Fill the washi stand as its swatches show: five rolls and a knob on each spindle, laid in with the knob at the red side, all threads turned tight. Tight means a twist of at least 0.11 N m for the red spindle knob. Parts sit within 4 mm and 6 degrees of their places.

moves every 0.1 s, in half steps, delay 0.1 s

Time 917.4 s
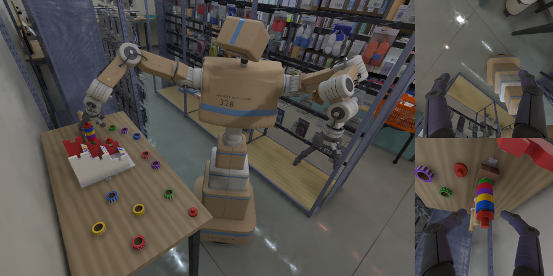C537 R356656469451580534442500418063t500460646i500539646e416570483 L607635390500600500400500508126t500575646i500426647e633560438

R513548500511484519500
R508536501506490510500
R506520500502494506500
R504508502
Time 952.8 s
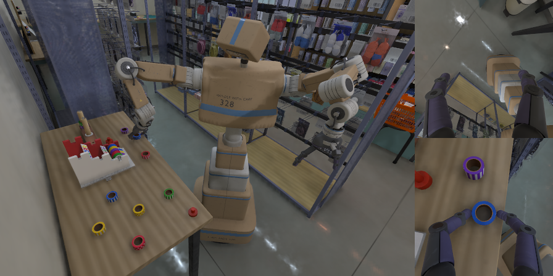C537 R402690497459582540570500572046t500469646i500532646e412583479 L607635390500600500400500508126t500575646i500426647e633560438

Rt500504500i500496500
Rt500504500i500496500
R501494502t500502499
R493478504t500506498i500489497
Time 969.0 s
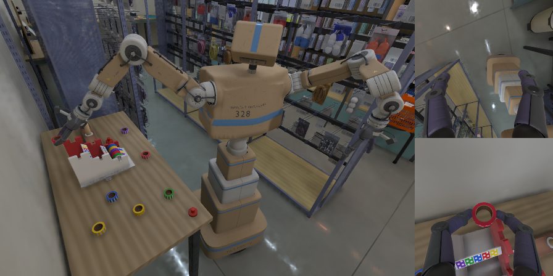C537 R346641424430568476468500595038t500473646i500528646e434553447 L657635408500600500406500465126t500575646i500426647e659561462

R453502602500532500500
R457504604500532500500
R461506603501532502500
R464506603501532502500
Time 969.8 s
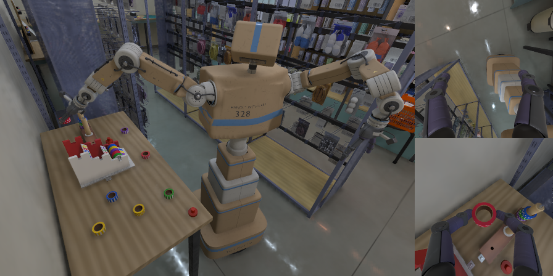C537 R329644468427567510513500599038t500473646i500528646e426564455 L657635408500600500406500465126t500575646i500426647e659561462

R478504610501530502500e481538540
R481504608501530502500e484540558
R484506605500528500500e486546564
R488510597500526500500e488552557
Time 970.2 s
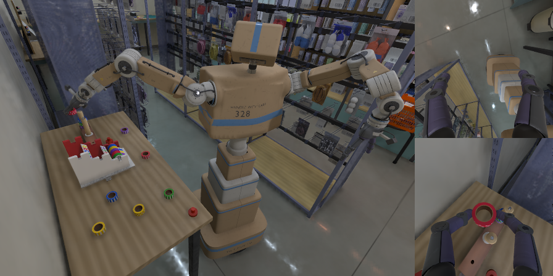C537 R324646491431567526534500594038t500473646i500528646e422572465 L657635408500600500406500465126t500575646i500426647e659561462

R492516575501518502500e489550540
R497518547501512502500e492540525
R499510524e493526514
R499502511500504500500e498516507
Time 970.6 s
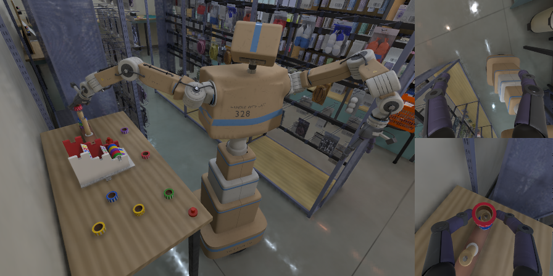C537 R322650507435567535547500588038t500473646i500528646e420581474 L657635408500600500406500465126t500575646i500426647e659561462

hold
hold
hold
hold
hold
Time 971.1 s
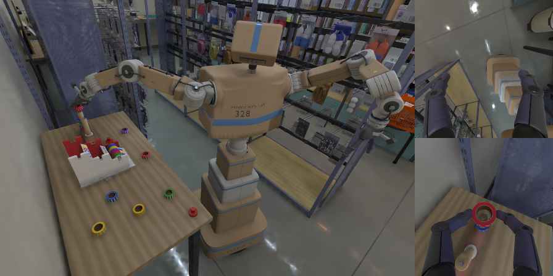C537 R322651508435567536548500588038t500473646i500528646e420583475 L657635408500600500406500465126t500575646i500426647e659561462

R503498500
hold
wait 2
R501508502
R500520503501500502500
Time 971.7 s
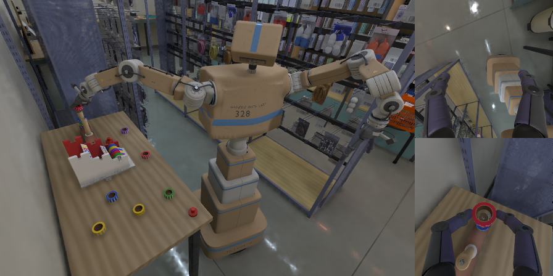C537 R322651508435567536548500588038t500473646i500528646e420583475 L657635408500600500406500465126t500575646i500426647e659561462

R500528503e496528511
R503530503e499528517
R503536503498500501500e497534515
R501544502e495540507
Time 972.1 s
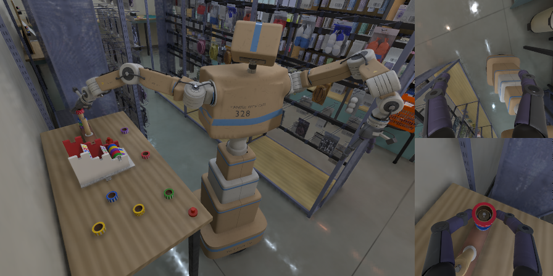C537 R322657508435567536548500588038t500473646i500528646e419587477 L657635408500600500406500465126t500575646i500426647e659561462

R501544502e495544507
R501536502e496542508
R503520503e497524503
R503504503e497510500
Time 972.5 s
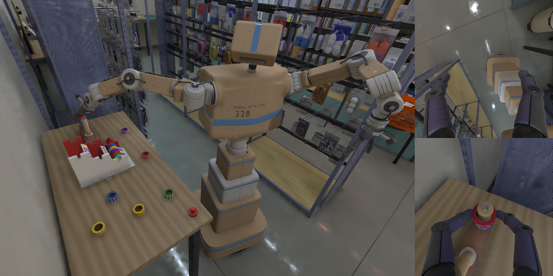C537 R322666508435567536548500588038t500473646i500528646e419596479 L657635408500600500406500465126t500575646i500426647e659561462

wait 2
Rt500508498i500487497
R501496502t500503499i500496499
R501494502t500499500i500501500
R503488503t500497500i500503500
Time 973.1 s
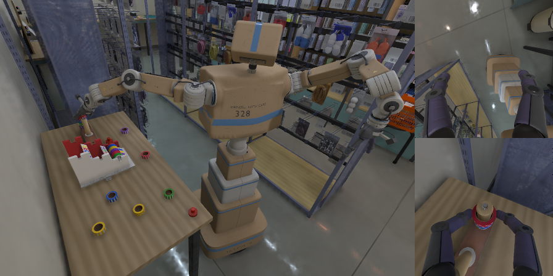C537 R322666508435567536548500588039t500472646i500528646e419596480 L657635408500600500406500465126t500575646i500426647e659561462

R503472503t500495500i500505500
R502454499500498500500t500487500i500512500
R504436481500494500500t500490500i500509500
R508428459500490500500
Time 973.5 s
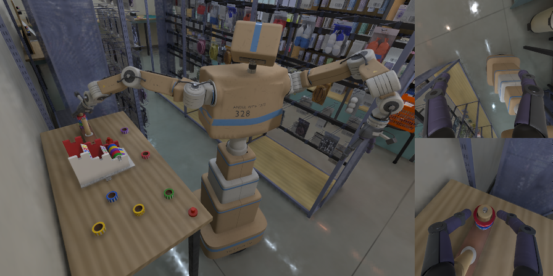C537 R322661507434567536548500588052t500465646i500534647e419592480 L657635408500600500406500465126t500575646i500426647e659561462

R513444429500482500500e516438500
R518466404500474500500
R520480394499470498500
R523482391499470498500
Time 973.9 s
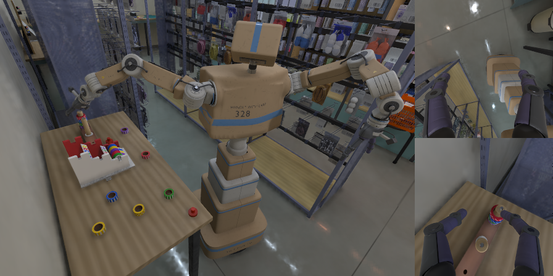C537 R324650493430566528537499593064t500460646i500540646e422579480 L658635408500600500406500465126t500575646i500426647e659561462

R529484395497470500500
R532482395498468501500
R535482399500468500500e513470494
R540482401499468498500e512474495
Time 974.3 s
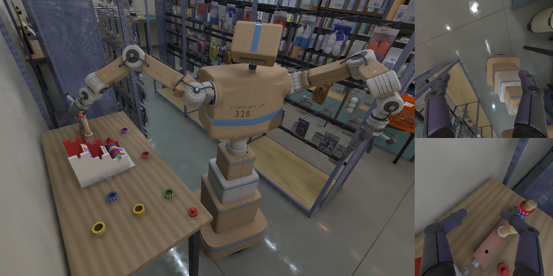C537 R329647469426566512515500599064t500459646i500540646e425570477 L657635408500600500406500465126t500575646i500426647e659561462

R544480400499468498500e513472494
R547480403499468498500e513474494
R550484408498468501500
R556490408498466501500
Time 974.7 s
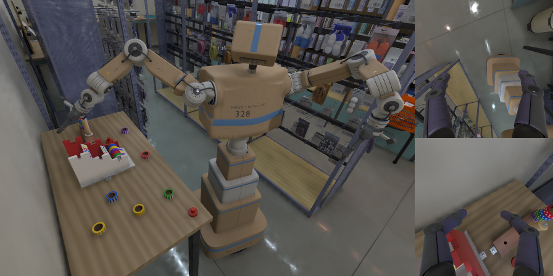C537 R338644447426567495492499600064t500459646i500540646e428563476 L657635408500600500406500465126t500575646i500426647e659561462

R560494410499466498500
R566496410499466498500
R568496416500466500500
R575496418500464500500e506494500
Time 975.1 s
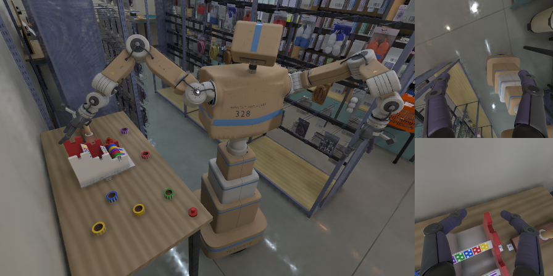C537 R350643427429567477469500595064t500459646i500540646e431559474 L657635408500600500406500465126t500575646i500426647e659561462

R577496424499466498500
R580498427499466498500
R584500432499466498500
R589502432499466498500
